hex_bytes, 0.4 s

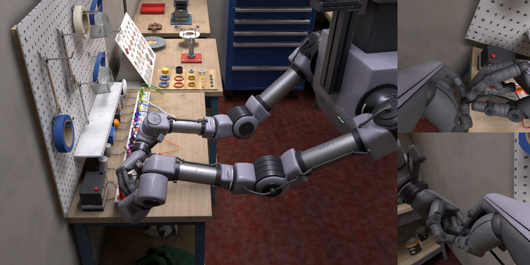R -188 859 938, 27 63 -73, -80 -28 -54, 4, tips 15 37 124, 21 56 125, 5 55 125, -12 41 58, -27 38 53. L -182 883 925, 15 62 77, 83 -50 25, 3, tips 16 -33 108, 22 -57 110, 5 -45 63, -12 -43 56, -28 -40 51. Base. Camera 1000, 0 56 83, 100 0 0

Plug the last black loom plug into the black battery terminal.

7FF8097F57FB7E281AFFF8008008008008008008008008007FE80A7EC7FE80A7EB7707CE6BF800800800E0F7FF84480280F79B80680081B8597FE81484B80A81B840800800800
